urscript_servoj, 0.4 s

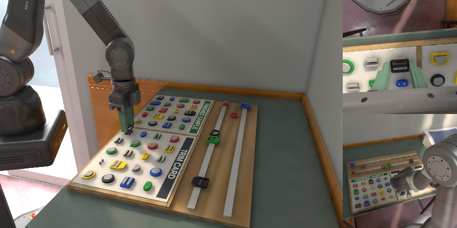R joints 4 33 114 0 33 21, 402 -91 46, 0 0 -100, 44 90 0, 33. Torso joints 430. Camera 430 -854 439, 13 89 -43, 99 -15 -2
servoj([0.0774, 0.5750, 1.9845, 0.0084, 0.5830, 0.3698])
rq_move(179)
set_torso([0.430])

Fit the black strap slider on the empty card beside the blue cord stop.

servoj([0.0780, 0.6106, 1.9888, 0.0092, 0.5431, 0.3712])
rq_move(197)
